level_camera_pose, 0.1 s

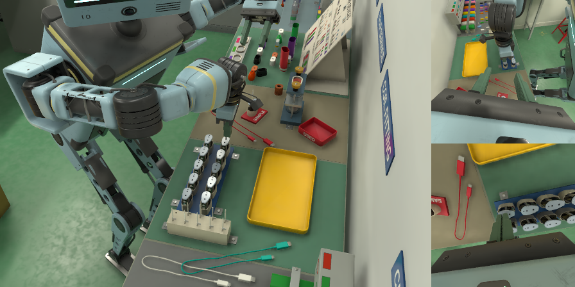R 34 831 960, -1 100 1, -24 1 -97, 1. L 107 628 1131, -29 61 -74, -84 20 50, 50. Base. Camera 1720, 0 67 74, 100 0 0
R508708490499600501476501403001 L527657533471561426416520550050 B500500500

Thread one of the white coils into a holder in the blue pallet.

R508707490499600501476501403000
